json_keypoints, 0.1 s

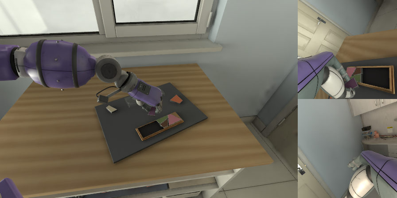R 353 -408 436, 74 -30 -60, -38 -92 0, 96, tips 15 -12 123, 21 106 124, 4 106 125, -13 107 122. L 485 244 71, 34 3 -94, -30 95 -8, 10, tips 15 -28 125, 16 -62 126, 6 -44 67, -10 -41 60. Base. Head 35 42. Camera 182 48 452, 61 43 -67, 58 -82 0
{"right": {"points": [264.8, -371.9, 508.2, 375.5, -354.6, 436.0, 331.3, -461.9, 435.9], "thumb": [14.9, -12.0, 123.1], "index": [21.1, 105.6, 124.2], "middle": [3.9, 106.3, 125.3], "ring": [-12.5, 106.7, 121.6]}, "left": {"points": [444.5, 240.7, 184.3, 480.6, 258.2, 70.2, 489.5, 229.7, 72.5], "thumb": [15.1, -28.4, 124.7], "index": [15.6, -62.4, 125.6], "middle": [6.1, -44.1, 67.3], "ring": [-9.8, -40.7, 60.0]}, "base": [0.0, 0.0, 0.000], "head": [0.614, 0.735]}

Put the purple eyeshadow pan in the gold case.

{"right": {"points": [264.9, -372.0, 508.1, 375.6, -354.7, 436.0, 331.4, -462.0, 435.8]}, "left": {"points": [426.1, 234.2, 182.4, 454.4, 244.7, 65.8, 452.3, 224.8, 65.3], "thumb": [16.0, -35.7, 123.4], "index": [16.4, -56.4, 124.1], "middle": [6.1, -44.5, 66.6], "ring": [-9.8, -41.2, 59.7]}, "base": [0.0, 0.1, 0.000]}
